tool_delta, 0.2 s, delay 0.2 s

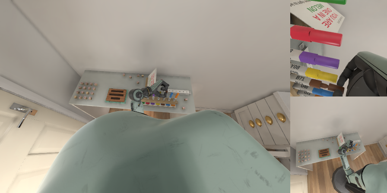R 165 612 361, 87 47 -16, 23 -9 97, 2, tips 23 40 128, 24 68 131, 8 53 81, -13 50 72. Base. Head -33 62. Camera 775, 0 88 47, 100 0 0

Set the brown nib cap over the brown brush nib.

R506499503500500500498t500503499i501497499m500500500r500500500 B500500500
